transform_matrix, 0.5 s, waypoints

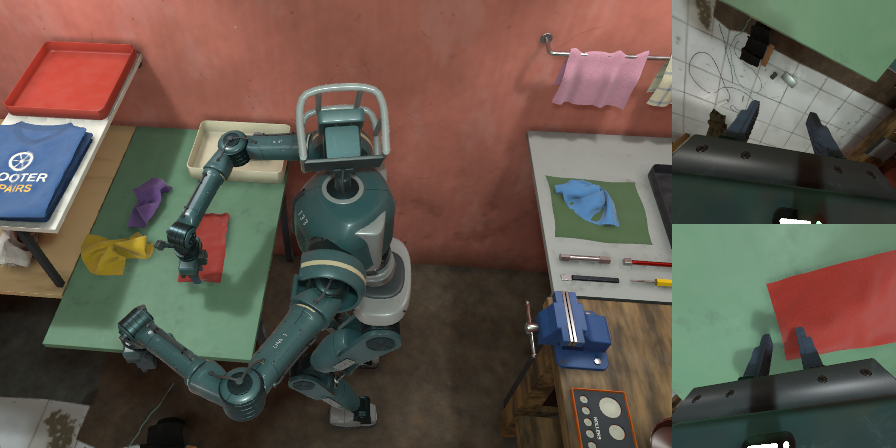R 463 25 838, 1 -5 -100, 9 -99 5, 34. L 458 361 942, 0 0 -100, -98 -18 0, 66. Base. Camera -42 918 2274, 6 -61 -79, -100 -8 -1
right matrix: 0.996 0.090 0.005 0.463 0.090 -0.995 -0.050 0.025 0.001 0.050 -0.999 0.838; gripper: 0.034
left matrix: 0.175 -0.985 0.003 0.458 -0.985 -0.175 0.000 0.361 0.000 -0.003 -1.000 0.942; gripper: 0.066
base: 0.000 0.000 0.000

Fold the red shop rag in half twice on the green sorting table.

right matrix: 0.996 0.092 0.005 0.463 0.092 -0.994 -0.052 0.024 0.000 0.053 -0.999 0.811; gripper: 0.029
left matrix: 0.175 -0.984 0.003 0.458 -0.984 -0.175 0.000 0.361 0.001 -0.003 -1.000 0.942
